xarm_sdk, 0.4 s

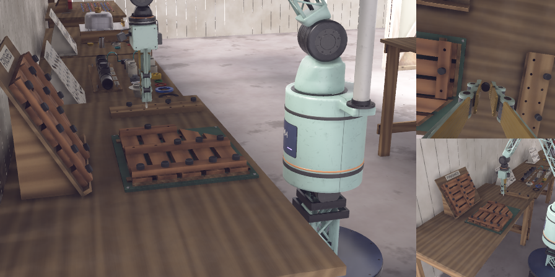R 630 -87 121, 0 -2 -100, 0 -100 2, 20. Base. Camera 857 1799 613, -22 -92 -33, -97 23 -1
arm.set_servo_cartesian([629.9, -86.7, 120.5, 178.8, 0.0, -0.1])
arm.set_gripper_position(98)
base.move(0.0, 0.0, 0.0)

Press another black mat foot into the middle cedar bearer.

arm.set_servo_cartesian([635.5, 15.0, 119.8, 180.0, 0.0, -0.1])
arm.set_gripper_position(0)
base.move(-0.1, -0.1, 0.0)
